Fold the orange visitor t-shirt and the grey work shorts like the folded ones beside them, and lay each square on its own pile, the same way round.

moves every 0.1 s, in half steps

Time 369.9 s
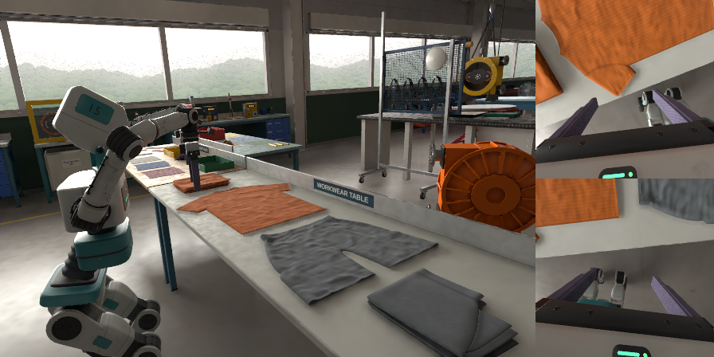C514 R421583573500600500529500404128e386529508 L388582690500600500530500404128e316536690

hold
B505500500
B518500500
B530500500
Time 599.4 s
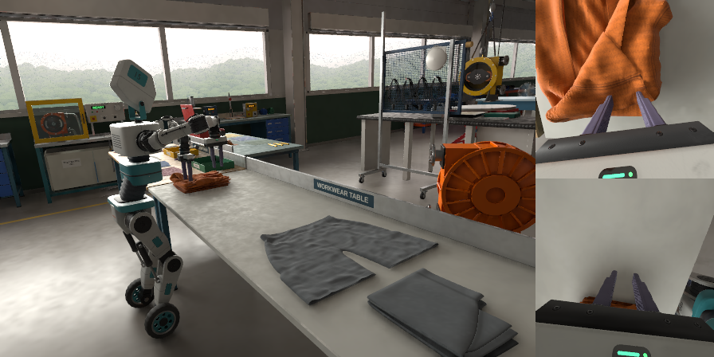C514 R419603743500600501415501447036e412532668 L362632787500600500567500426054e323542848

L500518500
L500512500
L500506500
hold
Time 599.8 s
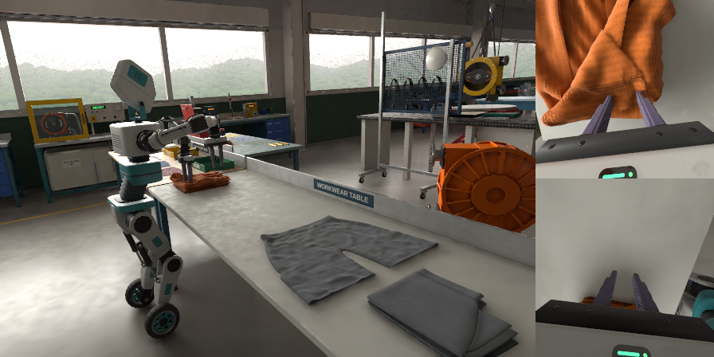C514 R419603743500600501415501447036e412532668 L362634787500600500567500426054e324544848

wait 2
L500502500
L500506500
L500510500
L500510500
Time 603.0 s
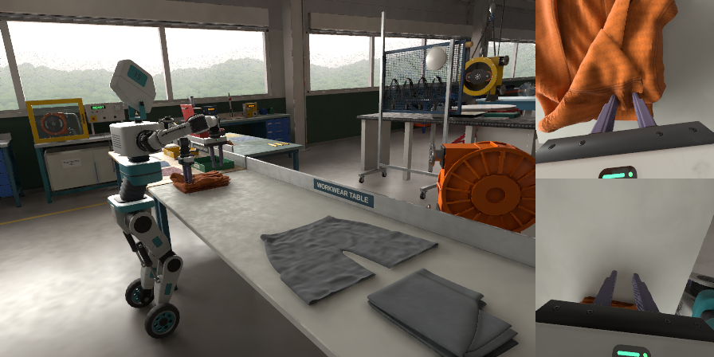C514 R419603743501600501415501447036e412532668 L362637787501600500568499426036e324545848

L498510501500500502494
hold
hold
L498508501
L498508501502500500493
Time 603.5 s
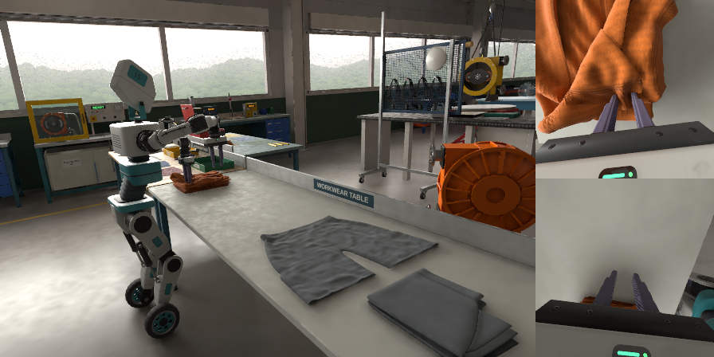C514 R419603743501600501415501447036e412532668 L362637787501600499568499426031e324545848

hold
hold
L498510501
L498510501500502502494
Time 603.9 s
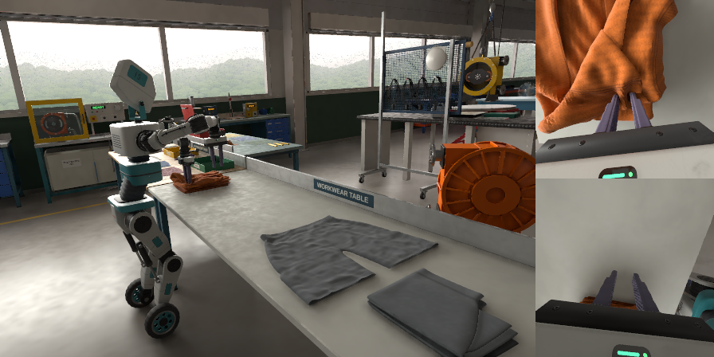C514 R419603743501600501415501447036e412532668 L362637787501600500568499426026e324545848

L498508501
hold
hold
L498508501500500500493
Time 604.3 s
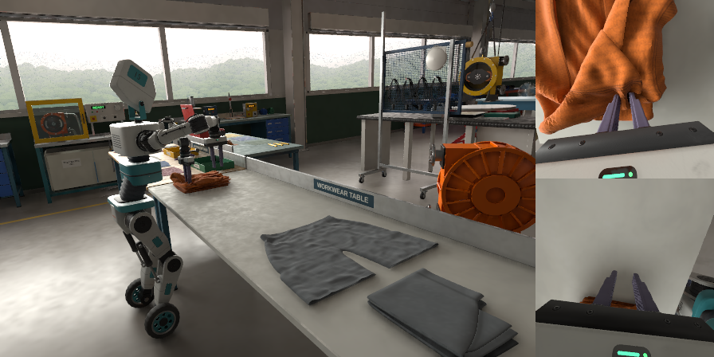C514 R419603743501600501415501447036e412532668 L362637787501600500567499426016e324545848

hold
hold
hold
L498508501501500502492
L498510501501500502492
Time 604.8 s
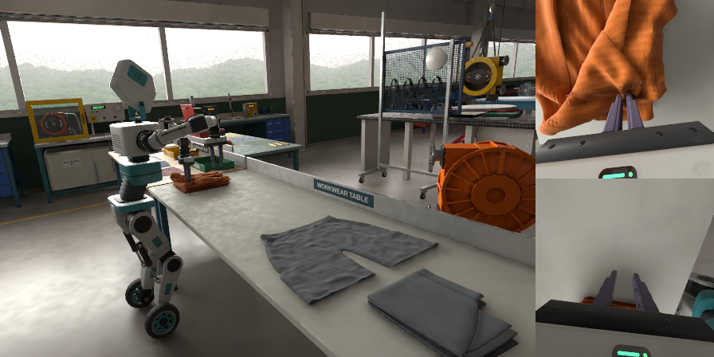C514 R419603743501600501415501447036e412532668 L362637787501600500567499426009e324545848

L498508501500500502495
L498508501500500500495
L498510500500500500495
hold
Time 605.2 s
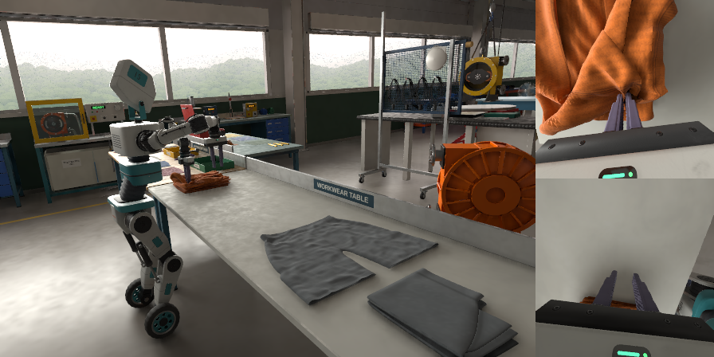C514 R419603743501600501415501447036e412532668 L362637787501600500567499426004e324545848

L498508500
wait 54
L500508502
L499504504
L499500506500502502500
L500496508500504502490
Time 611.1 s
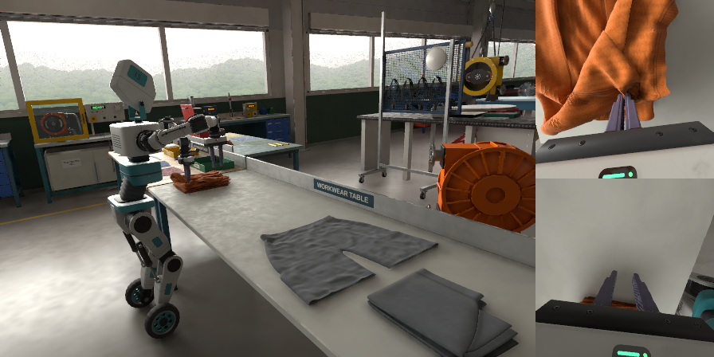C514 R419603743501600501415501447036e412532667 L362636788500600500567499426004e323545848

L502492511502506500500
L503486513502508500500
L503480515500508500500
L504478519500508500500
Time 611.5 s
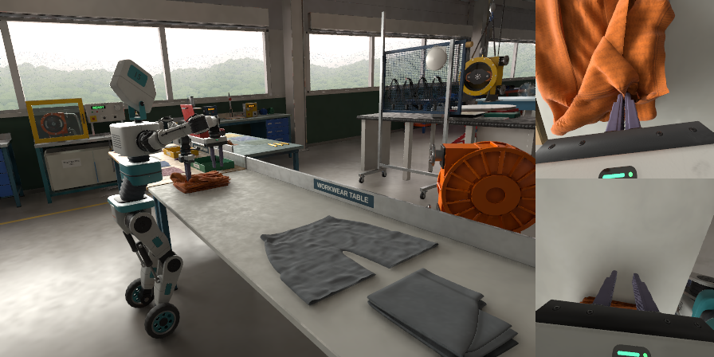C514 R419603743500600501415501447036e412532668 L363633790500600500563500422004e322544849

L503476521500510500500
L505474522500512502500
L505472524498518501500
L504470528498522501500
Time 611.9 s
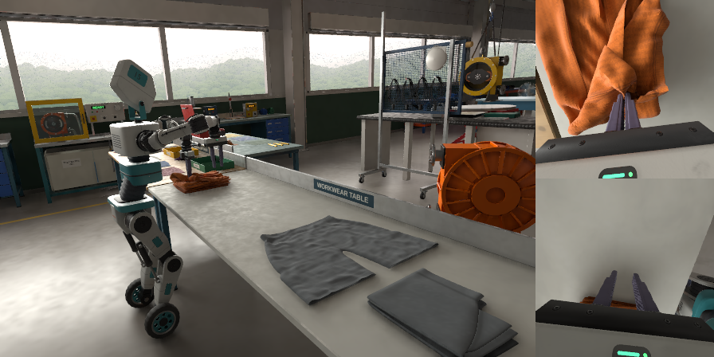C514 R419603743500600501415501447036e412532668 L364628795499600499555500416004e318541852

L505468530498526500500
L507468530496528499500
L505468532496528501500
L505468532496526501500
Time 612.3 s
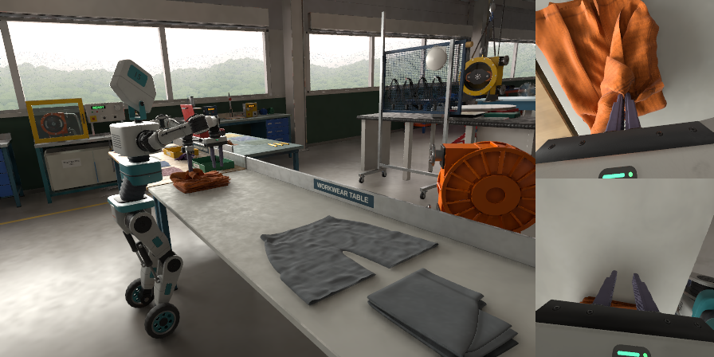C514 R419603743500600501415501447036e412532667 L365620802499600496537497407004e312540856

L507468532496526501500
L507470532496528501500
L507474532496528501500
L507476532496528501500e484490507
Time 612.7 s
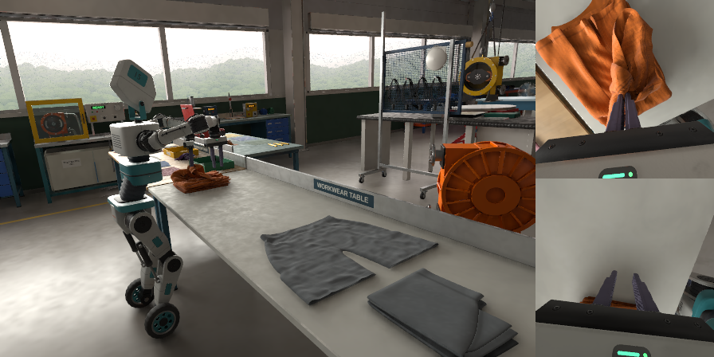C514 R419603743500600501415501447036e412532667 L366614809497600493517493402004e308539859

L506478534496528501500e486496507
L505482532496528501500e488502507
L505488532496528501500e490504506
L507492532496528499500
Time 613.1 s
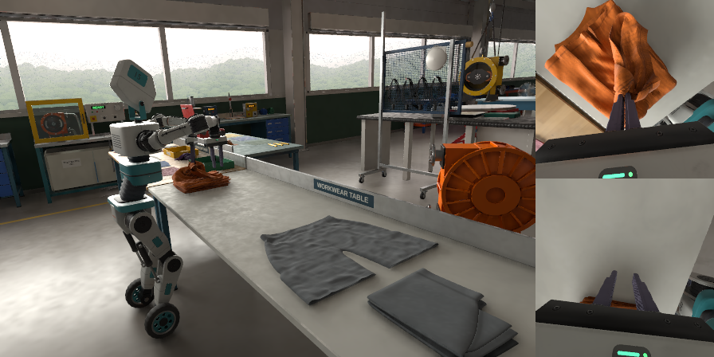C514 R419603743500600501415501447036e412532668 L367610816495599490496489401004e305539860

L507496532496528499500
L507502532494526501500
L507506532494526501500
L509510533494528501500
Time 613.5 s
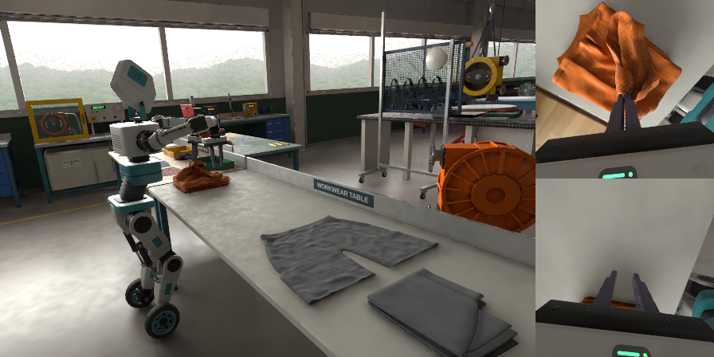C514 R419603743500600501415501447036e412532668 L369610823492599486476485404004e304542861

L509512533496528501500
L507516532496528501500
L507520532494528501500
L509522533494526501500
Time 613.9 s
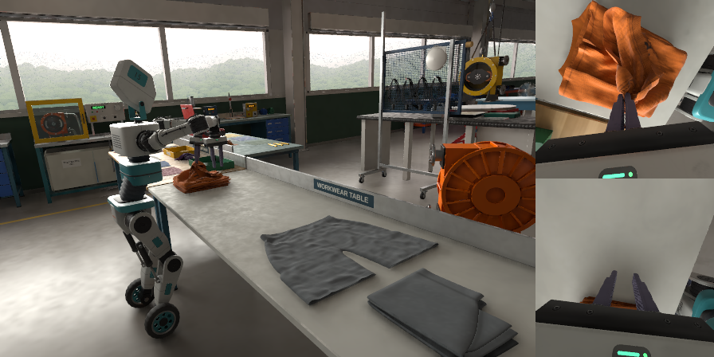C514 R419603743501600501415501447036e412532668 L370613831488598484457480412004e306546861

L509522533494526501500
L507524532496528501500
L507526532496528501500e514512493
L507526532494526501500e516508492
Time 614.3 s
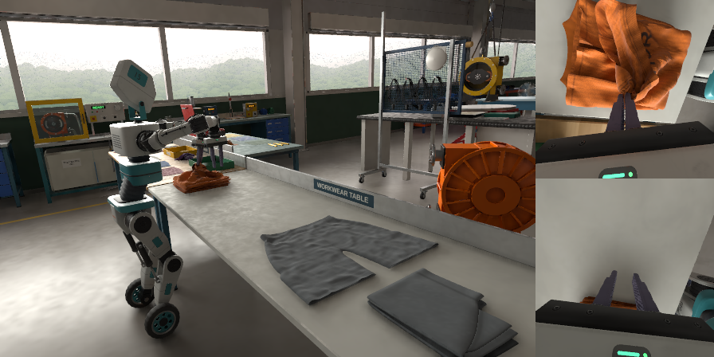C514 R419603743501600501415501447036e412532668 L372619838483597482440476424004e309549860

L507526530494526501500
L506524528498524501500
L504524526500520502500
L505526524500518502500
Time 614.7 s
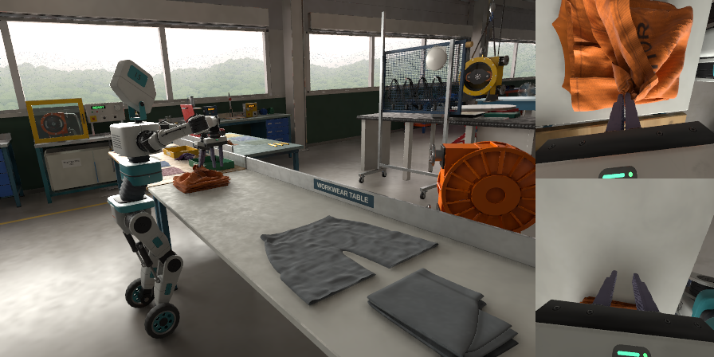C514 R419603743501600501415501447036e412532668 L373624844479596482428472436004e313552857

L506528520500516502500
L504524517500514502500
L503522515500512502500
L503520513500510502500
